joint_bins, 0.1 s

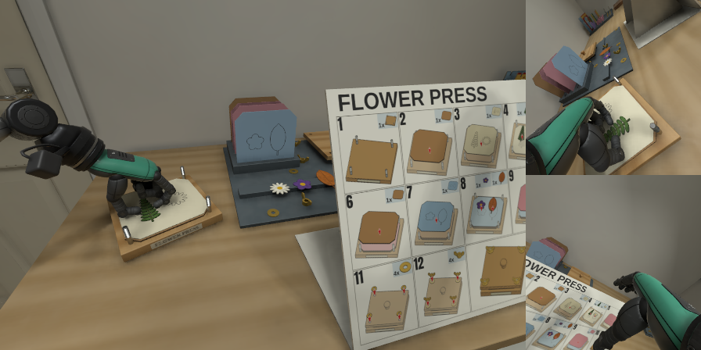R joints 136 84 -57 118 -93 91 -147, 449 -341 338, 43 0 -90, 90 0 43, 96, tips 15 -12 123, 21 106 124, 4 106 125, -13 107 122, -28 104 102. L joints 110 61 -85 93 110 -63 -31, 599 213 20, 1 -1 -100, -50 86 -1, 11, tips 18 -28 107, 18 -64 108, 6 -44 65, -10 -42 58, -22 -41 52. Torso joints 111. Base. Head -1 13. Camera 236 -1 321, 86 -1 -52, -1 -100 0

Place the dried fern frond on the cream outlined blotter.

128 128 128 128 128 128 128 255 128 128 128 128 128 128 128 128 128 128 128 128 128 128 128 128 128 128 128 128 128 128 34 129 131 129 128 123 130 128 128 128 128 128 128 128 128 128 128 128 128 128 128 128
